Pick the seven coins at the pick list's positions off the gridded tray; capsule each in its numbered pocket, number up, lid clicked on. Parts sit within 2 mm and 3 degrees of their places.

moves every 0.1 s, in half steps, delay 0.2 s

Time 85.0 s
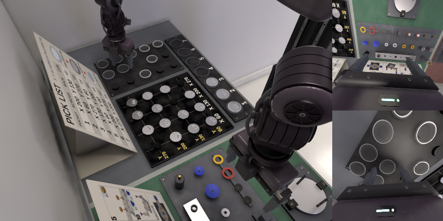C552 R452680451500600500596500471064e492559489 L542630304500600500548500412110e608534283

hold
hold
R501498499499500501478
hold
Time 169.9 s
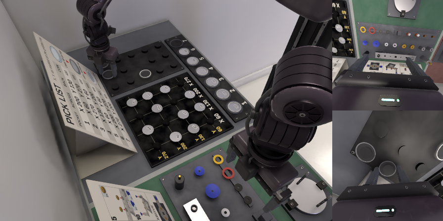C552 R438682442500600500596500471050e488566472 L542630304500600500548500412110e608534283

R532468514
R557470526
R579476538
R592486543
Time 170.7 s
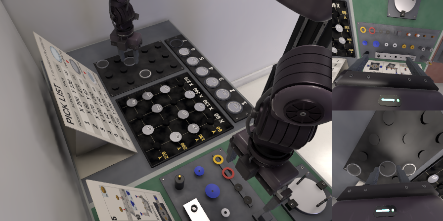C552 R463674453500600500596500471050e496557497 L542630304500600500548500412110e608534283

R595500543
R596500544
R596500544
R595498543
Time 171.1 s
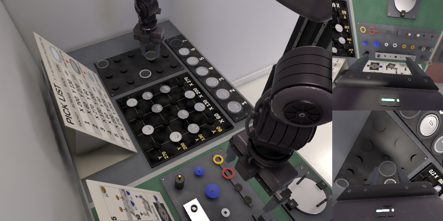C552 R484674462500600500596500471050e505552510 L542630304500600500548500412110e608534283

R593500541
R586504540
R575506534
R560512526
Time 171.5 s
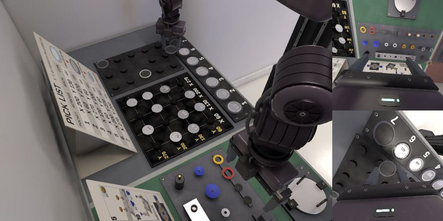C552 R505674471500600500596500471050e515548519 L542630304500600500548500412110e608534283

R543514520
R525512512
R511506506
R506502503
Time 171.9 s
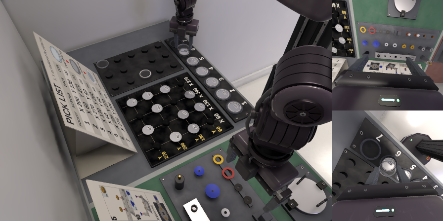C552 R516677476500600500596500471050e519546522 L542630304500600500548500412110e608534283

hold
hold
hold
R501508499
R501516499
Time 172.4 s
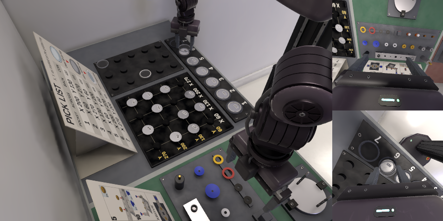C552 R517678477500600500596500471050e519546522 L542630304500600500548500412110e608534283

R501516499
R501512501
R501508501
R503506500
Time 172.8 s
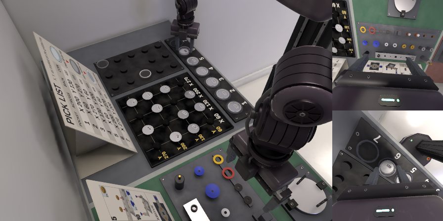C552 R517681476500600500596500471050e517548520 L542630304500600500548500412110e608534283

R503508500
R503512500
R503514500
R501518501
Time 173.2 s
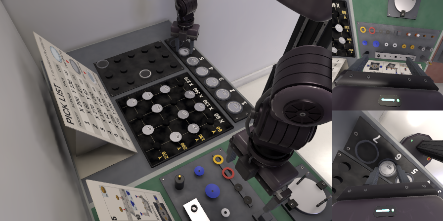C552 R517682476500600500596500471050e516549520 L542630304500600500548500412110e608534283

R503518500
hold
hold
R503508500
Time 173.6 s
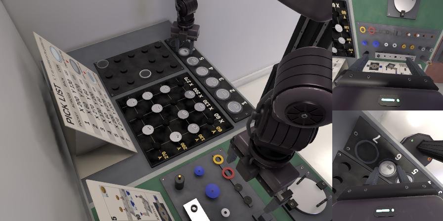C552 R517683476500600501596501471050e516549519 L542630303500600500548500412110e608534284

R503500500499500499510
R503498500
hold
hold
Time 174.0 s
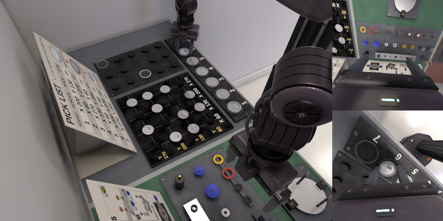C552 R517682476500600500596500471050e516549519 L542630304500600500548500412110e608535283

hold
hold
hold
hold
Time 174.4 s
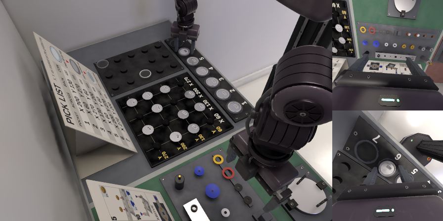C552 R517682476500600500596500471060e516549519 L542630304500600500548500412110e608534283

hold
R501500501
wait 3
R500492500
R499484499
R490474490
R478468477
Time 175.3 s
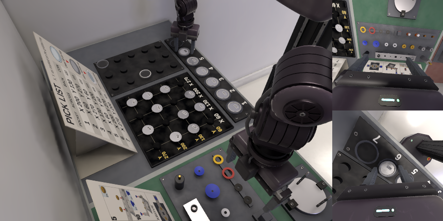C552 R517682477500600500596500471060e517549520 L542630304500600500548500412110e608534283

R456472459
R437478441
R426488430e449526457
R422494428e441526446
